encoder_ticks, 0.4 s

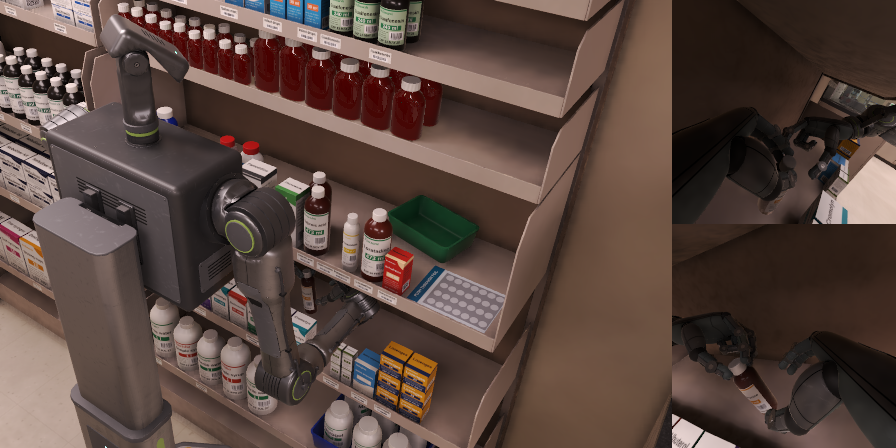R joints -1 5 93 51 -56 0, 535 -132 862, -2 72 -69, 100 4 1, 66, tips 18 14 148, 28 98 150, 8 98 149, -12 48 78, -26 47 70. L joints 18 -5 68 68 -74 -26, 540 -51 900, -44 -74 -51, -81 57 -13, 19, tips 18 -36 147, 28 -72 149, 8 -73 148, -12 -51 67, -26 -50 61. Torso joints 925. Camera -712 -930 2189, 68 43 -59, 56 -83 4
2040,2104,3107,2634,1412,2046,66,18,14,148,28,98,150,8,98,149,-12,48,78,-26,47,70,2248,1993,2819,2817,1210,1752,19,18,-36,147,28,-72,149,8,-73,148,-12,-51,67,-26,-50,61,925

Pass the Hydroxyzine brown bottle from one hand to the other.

2054,2085,3089,2609,1407,2034,66,18,14,148,28,98,150,7,99,149,-12,48,78,-25,47,70,2249,1993,2817,2819,1210,1752,4,20,-55,141,27,-62,146,7,-65,145,-12,-51,66,-25,-49,61,925
